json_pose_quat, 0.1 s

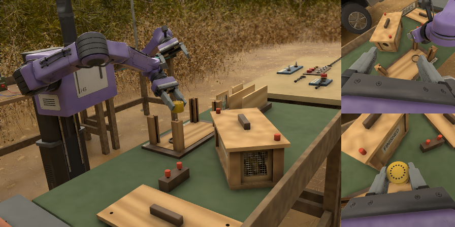R 505 29 190, 69 -35 -63, -45 -89 0, 46. L 414 241 326, 62 -63 -47, -79 -51 -35, 94. Base. Camera 1011 -995 528, -44 84 -31, 89 44 -8
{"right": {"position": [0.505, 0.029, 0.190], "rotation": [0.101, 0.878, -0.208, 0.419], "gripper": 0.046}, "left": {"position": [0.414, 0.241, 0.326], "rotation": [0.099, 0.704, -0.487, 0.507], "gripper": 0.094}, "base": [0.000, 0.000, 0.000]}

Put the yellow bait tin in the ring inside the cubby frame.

{"right": {"position": [0.475, 0.059, 0.165], "rotation": [0.119, 0.868, -0.246, 0.415], "gripper": 0.036}}
